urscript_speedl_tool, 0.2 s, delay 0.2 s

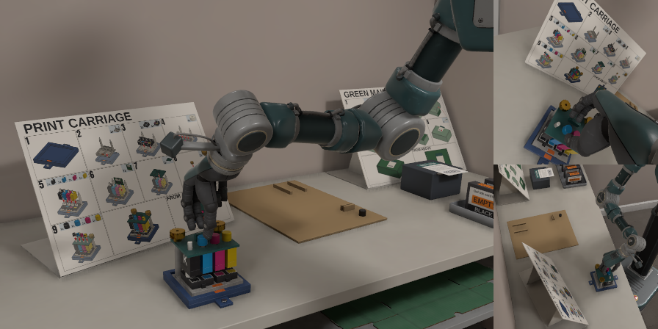R -71 327 804, -1 100 1, -49 -2 87, 28, tips 15 26 125, 24 68 125, 6 69 125, -10 40 65, -22 39 57. Base. Camera 445, 0 26 97, 100 -1 0

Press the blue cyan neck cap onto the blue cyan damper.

speedl(in_tool([-0.003, 0.073, -0.004, -0.16, 0.07, 0.01]), a=5)
rq_move(97)
set_thumb([0.000, 0.000, 0.000])
set_index([0.000, 0.000, 0.000])
set_middle([0.000, 0.000, 0.000])
set_ring([0.000, 0.000, 0.000])
set_little([-0.001, -0.001, 0.008])
set_base([0.000, 0.000, 0.00])
